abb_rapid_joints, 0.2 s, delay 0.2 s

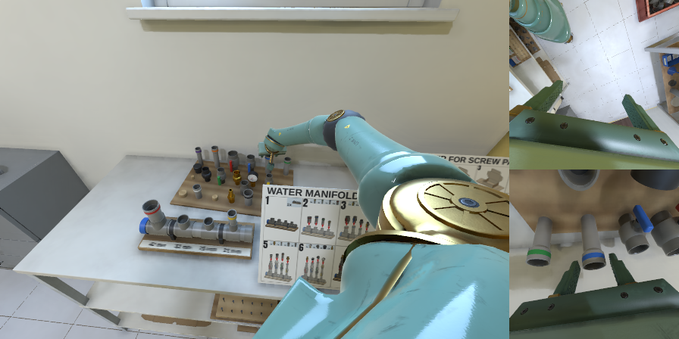R joints 82 56 -118 51 -122 33 -123, 575 -640 110, 48 -42 -77, 65 76 -1, 54. L joints 124 10 63 93 7 135 15, 213 580 529, 0 0 -100, 0 100 0, 110. Torso joints 397. Base. Head -46 40. Camera 106 -61 644, 53 -55 -64, -72 -70 0
T_ROB_R: MoveAbsJ [82.2,55.8,-118.3,50.9,-122.0,33.3,-123.0], vmax, fine, tool0;
T_ROB_R: g_MoveTo 54.0;
T_ROB_L: MoveAbsJ [124.4,10.2,63.4,92.6,7.3,135.5,14.6], vmax, fine, tool0;
T_ROB_L: g_MoveTo 110.0;
Set_torso [397.5];
Set_base [0.0,0.0,0.0];
Set_head [-45.9,40.0];

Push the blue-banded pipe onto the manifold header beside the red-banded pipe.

T_ROB_R: MoveAbsJ [80.2,54.5,-117.8,48.7,-121.2,31.7,-122.5], vmax, fine, tool0;
T_ROB_R: g_MoveTo 53.5;
